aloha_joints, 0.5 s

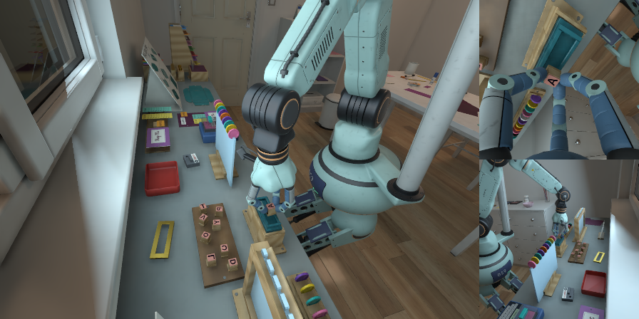R joints -41 17 108 -2 57 -150, 279 285 117, -21 -4 -98, -96 -20 21, 14, tips 0 -27 147, 7 5 147, -8 5 147. Torso joints 149. Camera 423 643 515, -11 -80 -59, -99 8 8
[-0.715, 0.299, 1.885, -0.029, 0.995, -2.614, 0.10, 0.000, -0.027, 0.147, 0.007, 0.005, 0.147, -0.008, 0.005, 0.147, 0.149]

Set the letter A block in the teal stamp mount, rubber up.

[-0.730, 0.279, 1.953, -0.073, 0.881, -2.599, 0.07, 0.000, -0.025, 0.146, 0.006, 0.004, 0.146, -0.007, 0.004, 0.146, 0.149]
